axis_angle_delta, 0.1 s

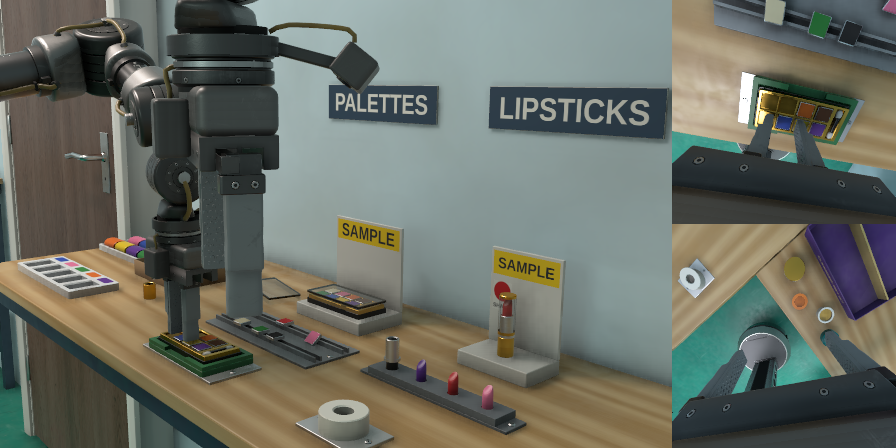R 480 -323 1083, 0 0 -100, 0 -100 0, 110. L 491 180 880, 0 0 -100, 40 -92 0, 30. Camera 409 -807 1207, 28 94 -19, 96 -29 0

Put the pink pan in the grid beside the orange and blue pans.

right position: 0.0 0.0 0.0; rotation: 0.03 -0.01 -1.00 0.1
left position: 0.4 0.0 1.5; rotation: 0.36 -0.93 0.00 1.6
